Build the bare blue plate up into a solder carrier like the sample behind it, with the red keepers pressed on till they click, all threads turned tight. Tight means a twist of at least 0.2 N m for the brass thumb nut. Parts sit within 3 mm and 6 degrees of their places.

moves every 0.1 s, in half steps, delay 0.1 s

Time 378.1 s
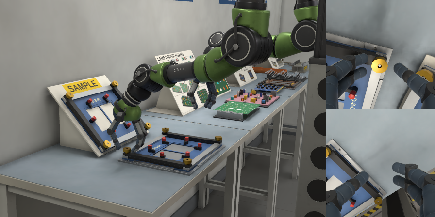C513 R538585655500600500587500549037t500472646i512526646m488527647e620516610 L473605582500600500404500529043t500529645i512473647m488466646e552519526

L500476500m500510500
L500450491500494500500m500514500
L502428475500488500500
L502414445500474500500
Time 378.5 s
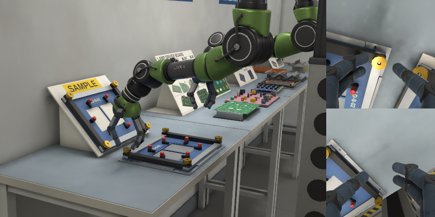C513 R538585655500600500587500549037t500472646i512526646m488527647e620516610 L473601582500600500404500528039t500528645i512473647m488471647e553519525

L501414414500462500500m500502500
L498430393500452500500
L499448389500448500500
L498470402497450499500
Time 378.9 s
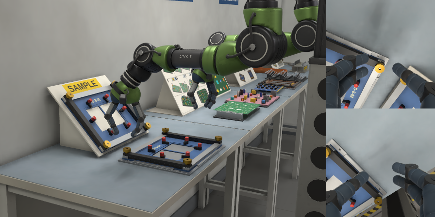C513 R538585655500600500587500549037t500472646i512526646m488527647e620516610 L472588569500600501400500507037t500528645i512473647m488473647e560519520

L499486424497456499500
L500494452497470499500
L500498476
hold
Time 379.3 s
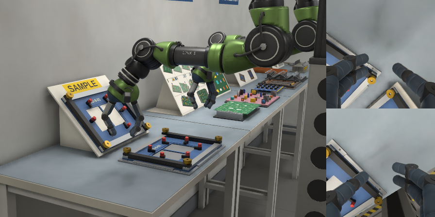C513 R538585655500600500587500549037t500472646i512526646m488527647e620516610 L472585557500600500401500485037t500528645i512473647m488473647e565518519

hold
hold
hold
hold
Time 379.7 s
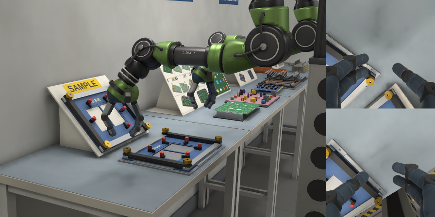C513 R538585655500600500587500549037t500472646i512526646m488527647e620516610 L472585556500600500401500483037t500528645i512473647m488473647e565518519

hold
hold
hold
hold
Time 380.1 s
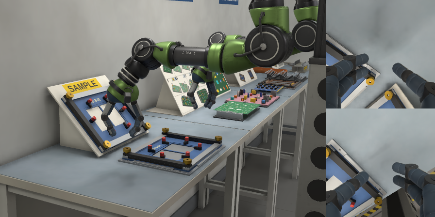C513 R538585655500600500587500549037t500472646i512526646m488527647e620516610 L472585556500600500401500483037t500528645i512473647m488473647e565518519

done
